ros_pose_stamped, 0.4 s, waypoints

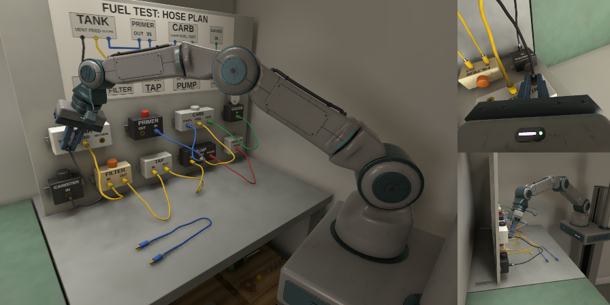R 776 335 234, 40 30 -87, 17 91 39, 12. Camera 6 610 509, 57 -74 -37, -78 -62 4
pose: {position: {x: 0.7756, y: 0.3347, z: 0.2337}, orientation: {x: 0.122, y: 0.959, z: 0.178, w: 0.185}}
gripper: {position: 0.0124}

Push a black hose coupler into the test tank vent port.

pose: {position: {x: 0.7789, y: 0.3335, z: 0.2332}, orientation: {x: 0.125, y: 0.957, z: 0.180, w: 0.192}}
gripper: {position: 0.0000}
